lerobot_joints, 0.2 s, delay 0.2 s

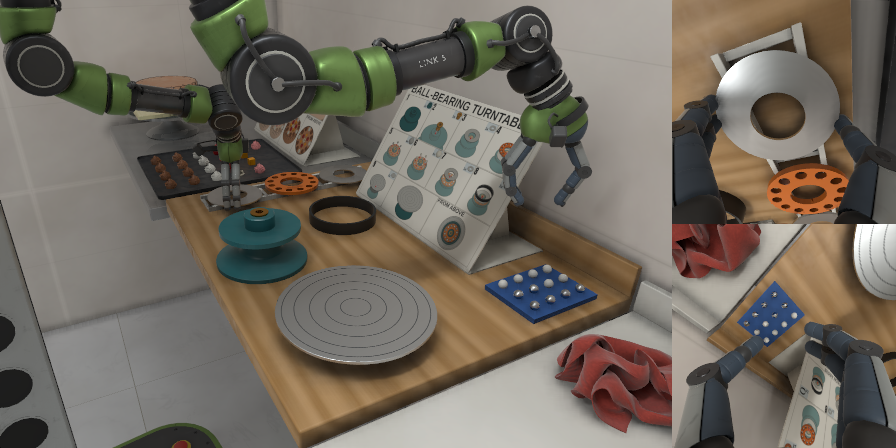R joints 16 20 81 -20 -66 -148, 620 -409 202, 0 0 -100, -71 71 0, 45, tips 0 -32 145, 12 30 147, -12 31 147. L joints -3 -10 86 -40 -62 -101, 412 265 18, 0 -1 -100, 49 87 -1, 122, tips 0 64 144, 12 -75 144, -12 -75 144. Torso joints 817. Base. Camera -58 -837 522, 51 73 -45, 82 -57 0
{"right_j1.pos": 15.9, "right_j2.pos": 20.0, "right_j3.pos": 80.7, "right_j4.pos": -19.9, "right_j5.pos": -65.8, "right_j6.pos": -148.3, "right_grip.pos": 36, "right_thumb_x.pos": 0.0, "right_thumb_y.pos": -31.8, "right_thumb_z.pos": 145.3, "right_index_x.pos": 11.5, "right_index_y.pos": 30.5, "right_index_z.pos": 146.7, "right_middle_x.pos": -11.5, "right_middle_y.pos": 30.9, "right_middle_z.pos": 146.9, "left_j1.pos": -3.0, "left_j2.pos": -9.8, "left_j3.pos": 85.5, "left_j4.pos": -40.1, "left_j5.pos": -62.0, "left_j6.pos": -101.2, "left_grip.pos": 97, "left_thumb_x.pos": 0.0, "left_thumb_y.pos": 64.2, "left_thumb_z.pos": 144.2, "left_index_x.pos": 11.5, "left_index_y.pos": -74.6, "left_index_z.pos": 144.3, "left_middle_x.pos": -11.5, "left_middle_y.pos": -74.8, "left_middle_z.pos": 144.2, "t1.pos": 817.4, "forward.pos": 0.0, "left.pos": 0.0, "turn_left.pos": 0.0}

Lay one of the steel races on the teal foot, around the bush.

{"right_j1.pos": 15.9, "right_j2.pos": 20.0, "right_j3.pos": 80.8, "right_j4.pos": -19.9, "right_j5.pos": -65.8, "right_j6.pos": -148.3, "right_grip.pos": 36, "right_thumb_x.pos": 0.0, "right_thumb_y.pos": -31.9, "right_thumb_z.pos": 145.2, "right_index_x.pos": 11.5, "right_index_y.pos": 30.2, "right_index_z.pos": 146.6, "right_middle_x.pos": -11.5, "right_middle_y.pos": 30.6, "right_middle_z.pos": 146.9, "left_j1.pos": -4.7, "left_j2.pos": -11.6, "left_j3.pos": 92.0, "left_j4.pos": -38.8, "left_j5.pos": -66.0, "left_j6.pos": -104.1, "left_grip.pos": 85, "left_thumb_x.pos": 0.0, "left_thumb_y.pos": 37.9, "left_thumb_z.pos": 146.5, "left_index_x.pos": 11.5, "left_index_y.pos": -59.5, "left_index_z.pos": 148.6, "left_middle_x.pos": -11.5, "left_middle_y.pos": -59.4, "left_middle_z.pos": 148.6, "t1.pos": 817.6, "forward.pos": 0.1, "left.pos": 0.0, "turn_left.pos": 0.0}
